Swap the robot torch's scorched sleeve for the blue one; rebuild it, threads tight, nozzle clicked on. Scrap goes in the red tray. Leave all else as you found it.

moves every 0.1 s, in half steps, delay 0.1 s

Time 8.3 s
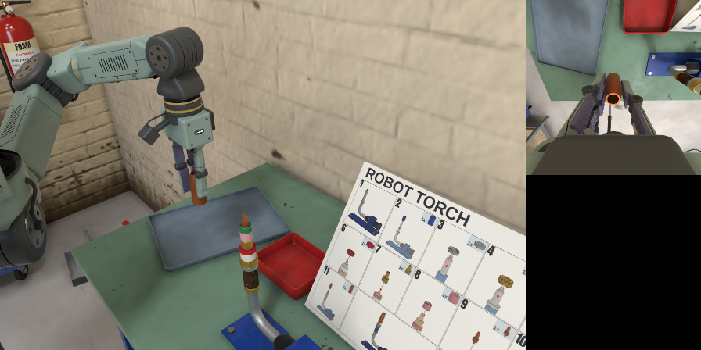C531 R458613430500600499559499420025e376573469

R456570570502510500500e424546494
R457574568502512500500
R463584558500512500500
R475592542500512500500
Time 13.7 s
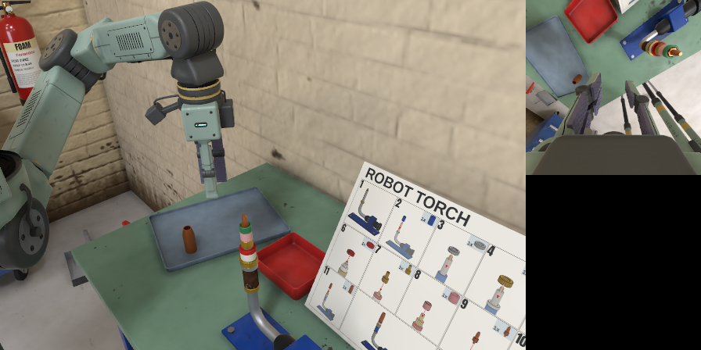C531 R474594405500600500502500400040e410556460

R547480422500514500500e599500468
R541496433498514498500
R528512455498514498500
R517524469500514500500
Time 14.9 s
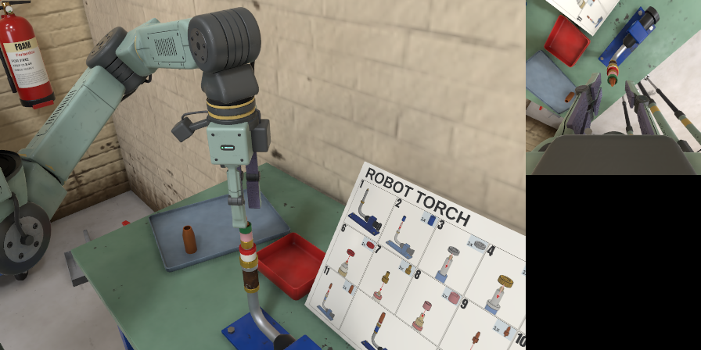C531 R485596387500600500484500401040e429558455

hold
R498514502500500500490
R498528502
R500542500
R500546500
R500544500
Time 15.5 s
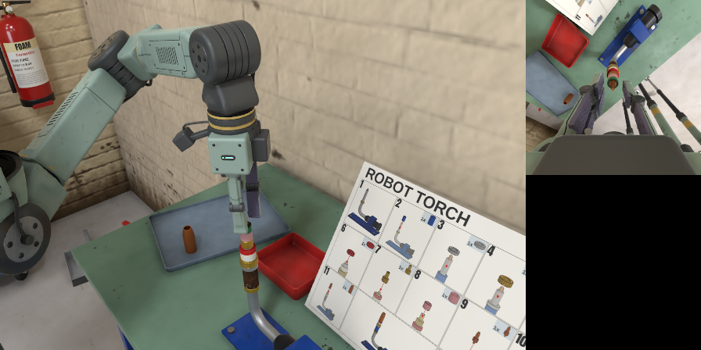C531 R485602387500600500484500401030e430561456

R500536502
R500524500
R500516500
R500508500
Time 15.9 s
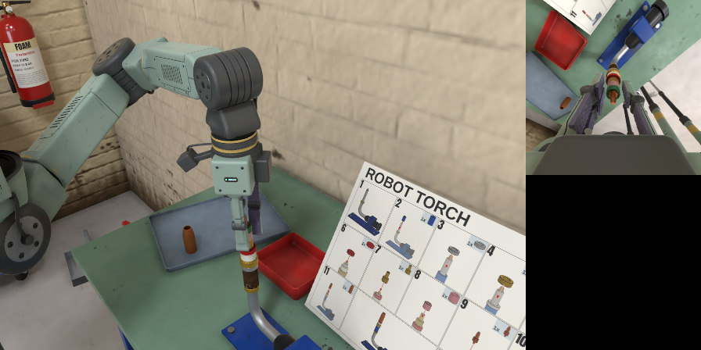C531 R485609387500600500484500401029e430564457

hold
R500500500
R500500500500500500480
hold
hold
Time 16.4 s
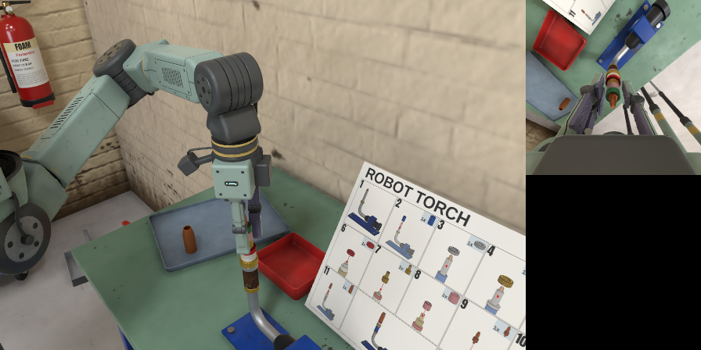C531 R485610387500600500484500401028e430564458

hold
hold
hold
hold
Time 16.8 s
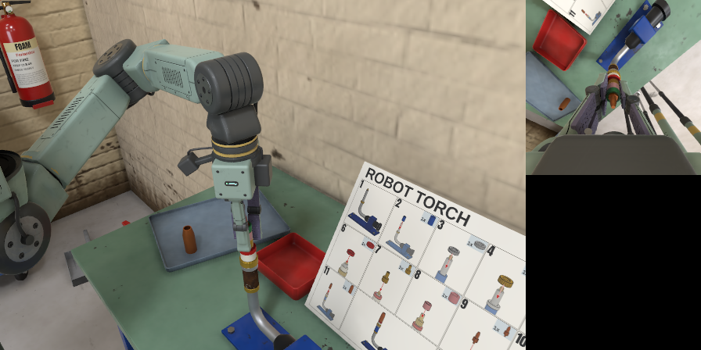C531 R485610387500600500484500401018e430564458

hold
hold
hold
R500500500500456500500e497490497
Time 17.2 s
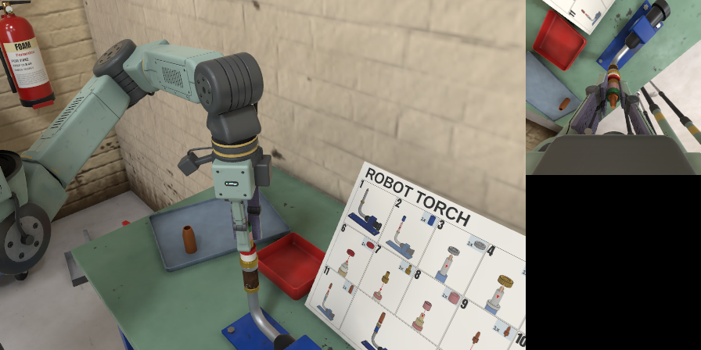C531 R485610387500600500484500401018e430564458

R500500500500412500500e493484496
R500500502500390500500e498496498
R498500502500388502500e498496498
R498500502500388502500e498498500
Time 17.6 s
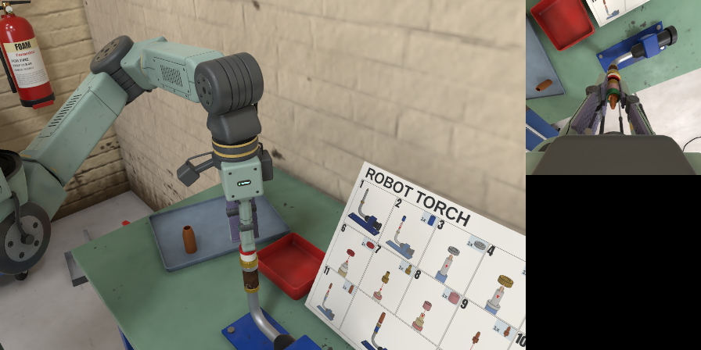C531 R485610387501600500541500409017e429563457

R498500502500390500500e500500500
R498500502500390500500e498496498
R498500502500388502500e500500500
R498500502500388502500e504508501
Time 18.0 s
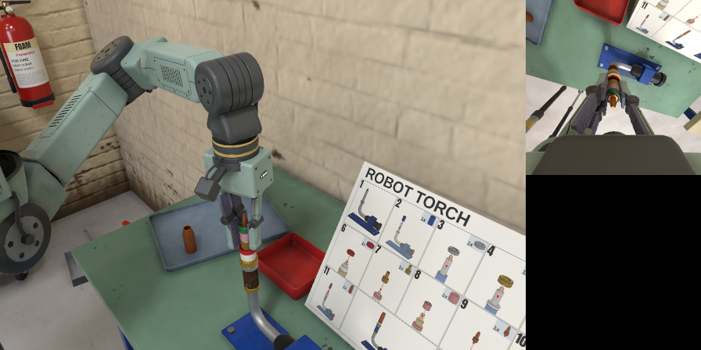C531 R485610387501600500594499465017e429562457

R498500502500390502500e502502500
R498500502500390500500e502502500
R496500501502386500500e498496500
R496500501500390502500e501498496
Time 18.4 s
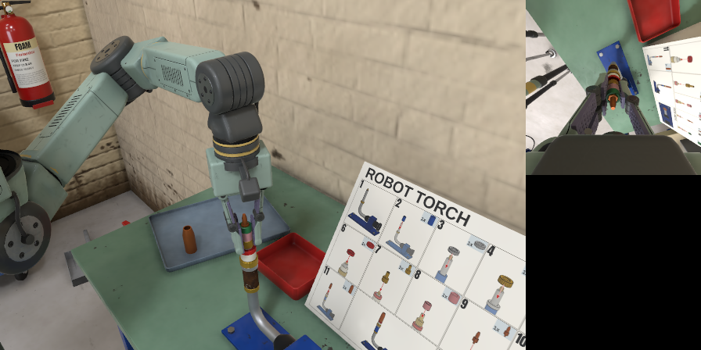C531 R485610387501600500587499550017e429563457

R496500499500388502500e500500500
R496500499500390502500e498496498
R496500499500388502500e500500500
R496500499500388502500e498496500
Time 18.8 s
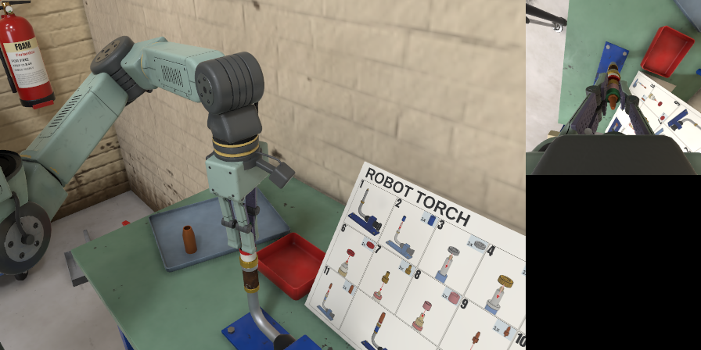C531 R485610387500600500534500594017e429562457

R498500500500390502500e502500500
R498500500500390500500e506510501
R498500500500390500500e502506500
R498500500500390502500e500500500
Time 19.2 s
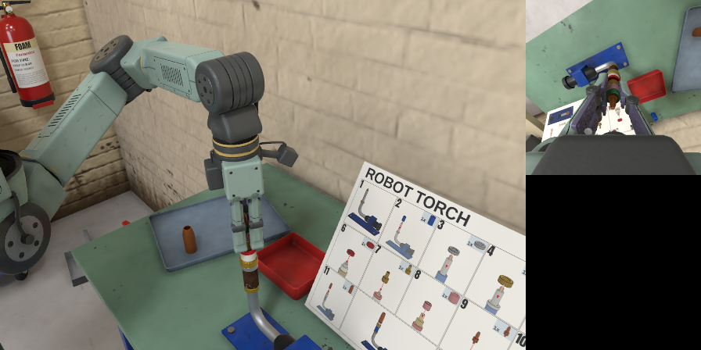C531 R485610387501600500458500591017e429563457

R498500500500390502500e500500500
R498500500500390500500e498496500
R498500500500390500500e500502502
R498500500500388500500e494490499
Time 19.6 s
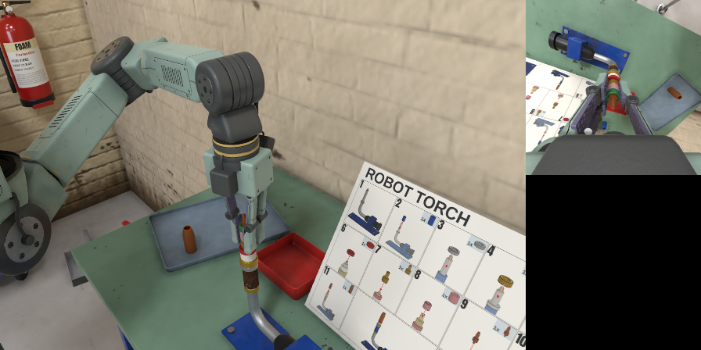C531 R485610387500600500406500535017e429562457

R498500500500396500500
R498500500500432500500
R498500500500474500500
hold
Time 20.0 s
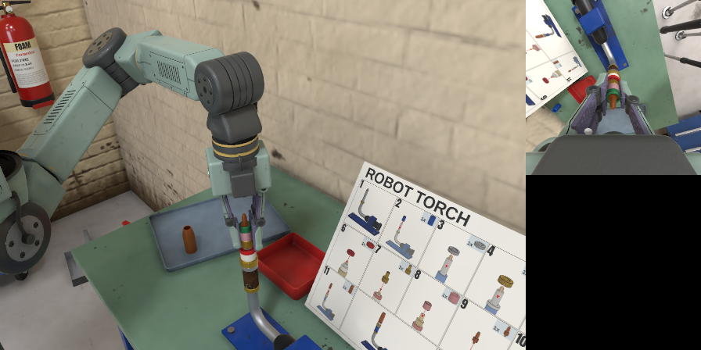C531 R485610387500600500403500476017e427558456

hold
R498500500500502500515
R500500500500502500509
hold
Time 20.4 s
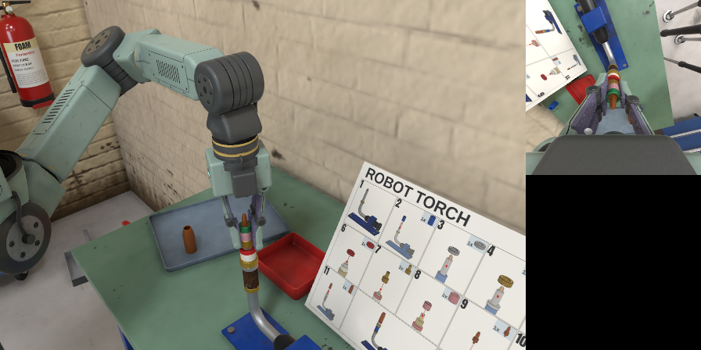C531 R485610387500600500403500476018e427558456

hold
R500500500500508500500
R500500500500544500500
R500500500500586500500e526548512
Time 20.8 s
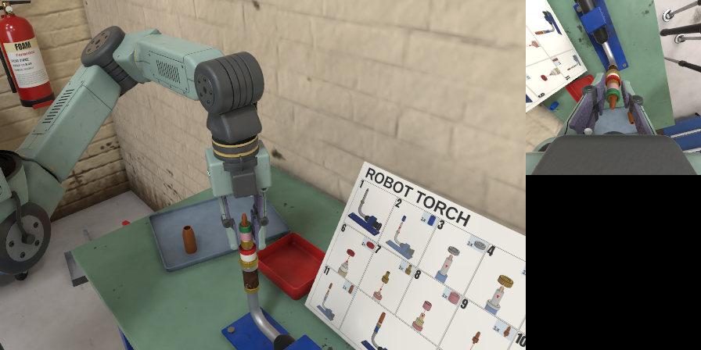C531 R485610387500600500402500481026e428559456

R502500500500606500500
R502500500500614500500
R500500500500612500500
R498502500500612500500e516524499
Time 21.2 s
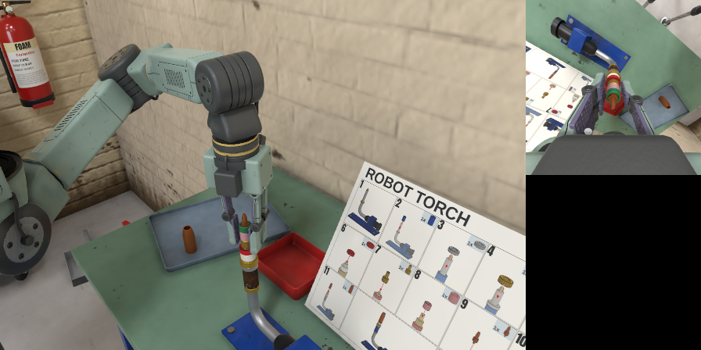C531 R485609387500600500415500553026e434571458

R500502500502612500500e504502499
R500500500502612500500e502498498
R500500500500610500500e498496500
R500500500500614500500e498500502
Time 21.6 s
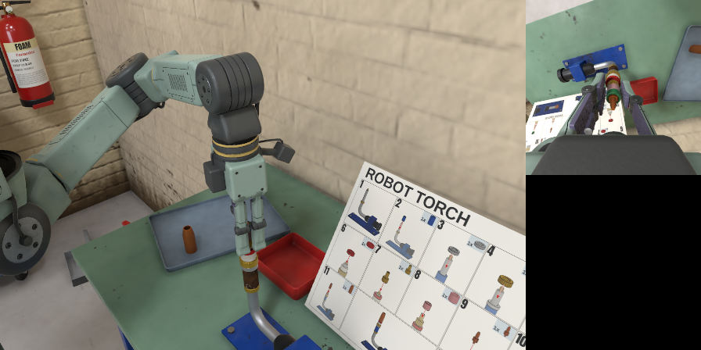C531 R485610387500600500480500598026e434571458

R500500500500612500500e500500500
R500500500500614500500e498498500
R500500500500612500500e500500500
R500500500500610500500e498496500
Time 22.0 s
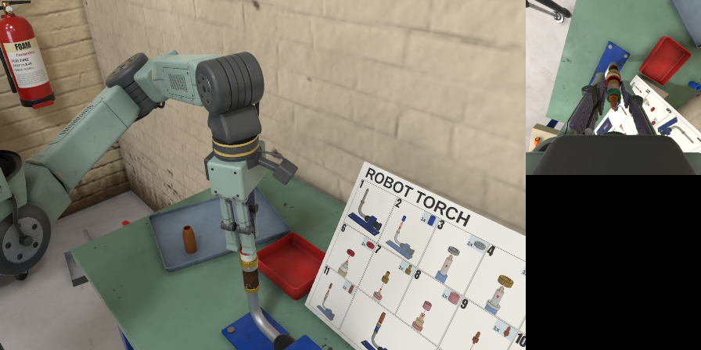C531 R485610387500600500563500577026e434571458

R500500500500614500500e500500500
R500500500500614500500e500500500
R500500500500612500500e498498500
R500500500500612500500e500500500
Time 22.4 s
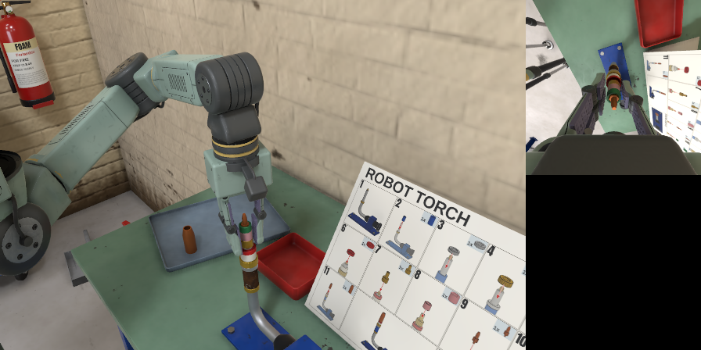C531 R485610387500600500598500518026e434571458

R500500500500614500500e498496500
R500500500500612500500e502500498
R500500500500612500500e500500500
R500500500500612500500e498498500
